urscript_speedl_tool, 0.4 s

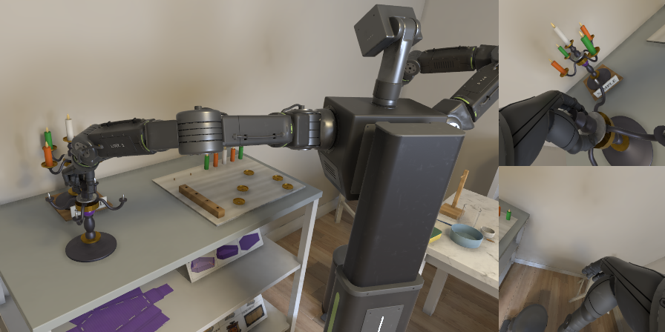R 558 359 1462, 0 100 0, -24 0 97, 81, tips 13 -10 103, 18 89 104, 3 90 105, -11 90 102, -24 88 86. L -403 538 917, 2 100 -3, 74 -3 -67, 30, tips 16 -18 105, 21 -61 106, 6 -60 105, -8 -33 49, -18 -34 44. Base. Camera 1543, 4 42 91, 100 -9 0

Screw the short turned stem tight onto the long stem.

speedl(in_tool([-0.001, 0.001, 0.001, 0.00, 0.00, 0.00]), a=5) # right
rq_move(0) # right
set_thumb([0.000, 0.000, 0.000]) # right
set_index([0.000, 0.000, 0.000]) # right
set_middle([0.000, 0.000, 0.000]) # right
set_ring([0.000, 0.000, 0.000]) # right
set_little([0.000, 0.000, 0.000]) # right
speedl(in_tool([0.004, 0.000, -0.002, 0.02, 0.01, -1.37]), a=5) # left
rq_move(161) # left
set_thumb([-0.003, -0.002, 0.000]) # left
set_index([0.000, 0.003, 0.000]) # left
set_middle([0.000, 0.000, 0.000]) # left
set_ring([0.000, 0.000, 0.007]) # left
set_little([-0.001, 0.001, 0.005]) # left
set_base([0.000, 0.000, 0.000])
